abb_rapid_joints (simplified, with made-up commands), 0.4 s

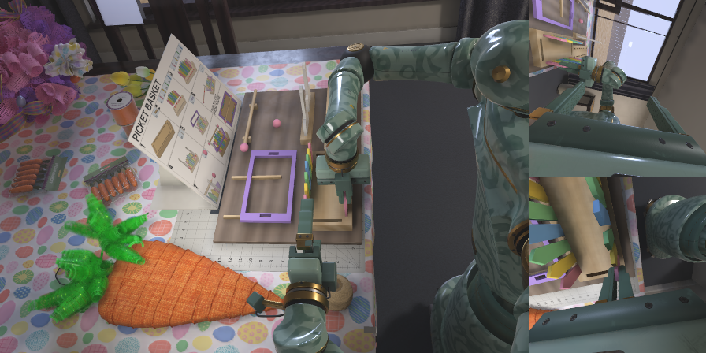R joints 93 26 -78 116 -141 126 -46, 439 -68 97, 0 0 -100, -100 -1 0, 5. L joints 93 71 -76 110 -22 60 -11, 484 159 304, 0 -100 0, 1 0 100, 110. Torso joints 194. Base. Camera 390 654 1011, 20 -64 -74, -98 -11 -16
T_ROB_R: MoveAbsJ [93.0,25.7,-77.8,116.0,-141.2,125.7,-46.2], v10, fine, tool0;
T_ROB_R: g_MoveTo 5.4;
T_ROB_L: MoveAbsJ [92.9,70.6,-76.3,110.4,-22.0,59.7,-10.9], v10, fine, tool0;
T_ROB_L: g_MoveTo 110.0;
Set_torso [194.2];
Set_base [0.0,0.0,0.0];

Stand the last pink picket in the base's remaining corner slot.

T_ROB_R: MoveAbsJ [92.2,25.8,-78.4,115.9,-141.8,124.9,-45.9], v20, fine, tool0;
T_ROB_R: g_MoveTo 20.3;
